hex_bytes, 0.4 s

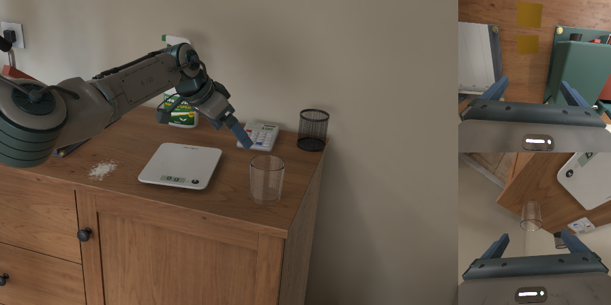R 24 466 1043, 53 80 29, -52 4 85, 110. L -853 489 1518, 0 100 0, -94 0 33, 110. Camera 1444, 2 44 90, 100 -4 0

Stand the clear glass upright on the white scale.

7727A2A328537308DB000800801800800800800000
